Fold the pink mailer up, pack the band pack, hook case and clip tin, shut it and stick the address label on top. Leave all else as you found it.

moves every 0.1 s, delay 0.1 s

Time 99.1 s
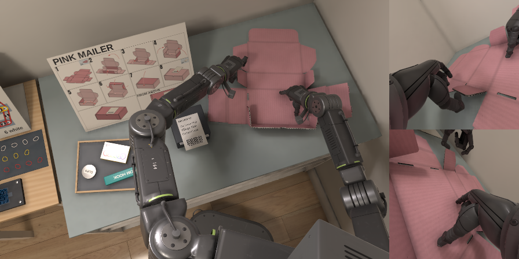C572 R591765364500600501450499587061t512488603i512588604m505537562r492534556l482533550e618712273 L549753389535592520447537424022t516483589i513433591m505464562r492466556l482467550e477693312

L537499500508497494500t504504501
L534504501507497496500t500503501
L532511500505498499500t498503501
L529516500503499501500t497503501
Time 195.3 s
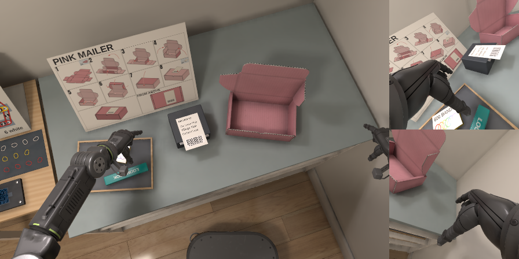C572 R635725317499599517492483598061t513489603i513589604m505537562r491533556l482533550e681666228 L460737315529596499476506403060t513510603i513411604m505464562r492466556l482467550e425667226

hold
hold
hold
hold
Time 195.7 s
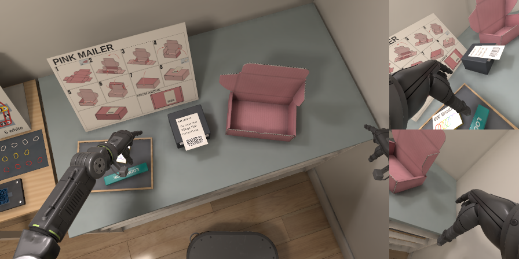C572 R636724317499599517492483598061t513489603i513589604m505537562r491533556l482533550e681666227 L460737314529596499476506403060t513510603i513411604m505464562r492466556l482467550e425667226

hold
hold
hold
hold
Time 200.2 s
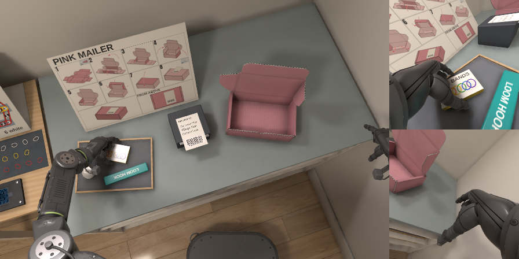C572 R636724317499599517492483598061t513489603i513589604m505537562r491533556l482533550e681666227 L437762316540591493482501402040t513497605i513423606m505464562r492466555l482467550e432682237

Lt500496500i501503500m500499499
Lt500490501i501510500m500500497r500500498l501500498
Lt500485499i501516499
Lm500500497r500500497
Lt501486499i501515499m500500497l501500498
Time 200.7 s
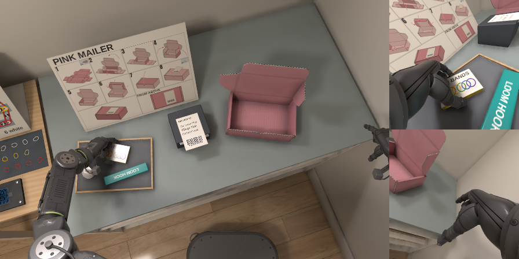C572 R635724317499599517492483598061t513489603i513589604m505537562r491533556l482533550e681666227 L437762315540591493482500402036t513494605i513427605m505464559r492466553l482467548e432682237

Lt501485499r500500498
Lm500500497r500500498l500500498
Lr500500498l500500498
L500498499
L500497499m500500498r500500498l500499498
L500493499e499501496
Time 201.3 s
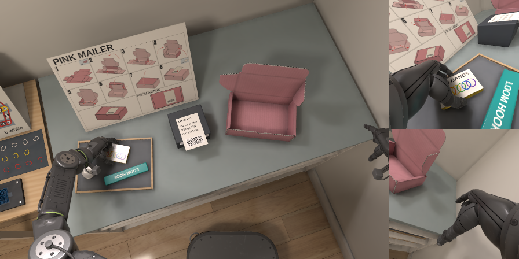C572 R635724317499599517492483598061t513489603i513589604m505537562r491533556l482533550e681666227 L437762315540591493482500402036t513494605i513427605m505464556r492467550l482467545e431682237

L500488499e497498494
L500479499m500499498r500499498l500499499
L500469499
L501469500
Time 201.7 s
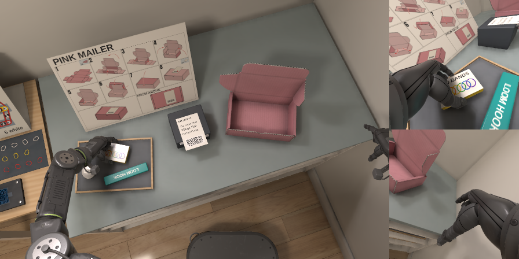C572 R635724317499599517492483598061t513489603i513589604m505537562r491533556l482533550e681666227 L437758315540591493482500402036t513494605i513427605m505463553r492466548l482466543e430680234

L500479499
hold
L500497499r500499499
hold
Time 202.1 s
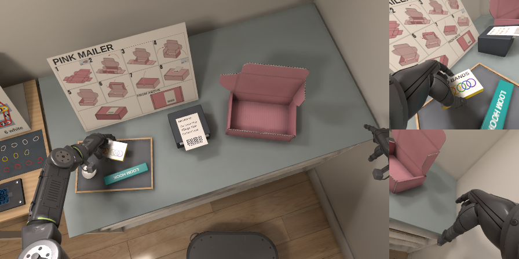C572 R635724317499599517492483598061t513489603i513589604m505537562r491533556l482533550e681666227 L437751315540591493482500402037t513494605i513427605m505462553r492466547l482465543e428677233

hold
L501488499
L503476500
L512464503
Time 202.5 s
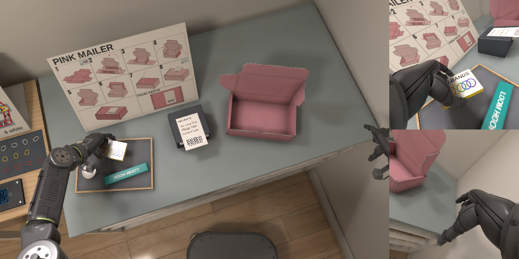C572 R635724317499599517492483598061t513489603i513589604m505537562r491533556l482533550e681666227 L437748316540591493482500402037t513494605i513427605m505462553r492465547l482465543e428675232

L525461508
L540469513
L552481518
L559491520500499499500
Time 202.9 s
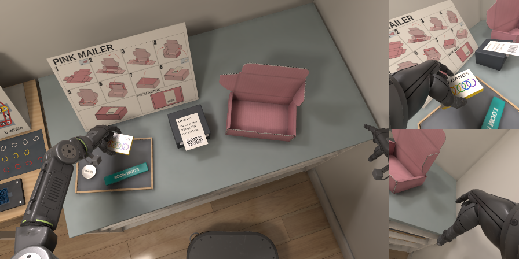C572 R635724317499599517492483598061t513489603i513589604m505537562r491533556l482533550e681666227 L448737320540592493482500402037t513494605i513427605m505462553r492465547l482465543e427672231

L561496521
L562498520e510505526
L562499520t502485499i500514499r499499500e513505531
L562499520
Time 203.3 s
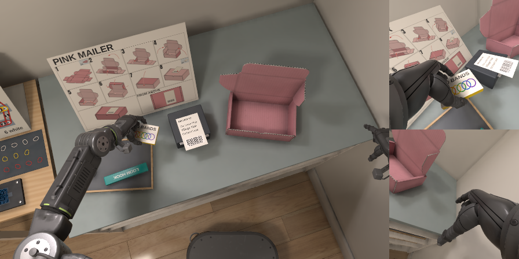C572 R635724317499599517492483598061t513489603i513589604m505537562r491533556l482533550e681666227 L469737328540591493483500401037t513494605i513427605m505462553r492465547l482465543e430673240

L562498521
L562498521
L561498521
L561499520
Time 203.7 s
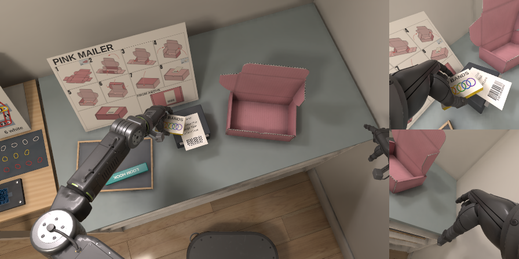C572 R636724317499599517492483598061t513489603i513589604m505537562r491533556l482533550e681666227 L491737336540591493483500401037t514494605i512427605m505462553r491464547l482465543e437676252

L561499520e530506537
L561499520
L562499519
L562499517501499500500t500485499
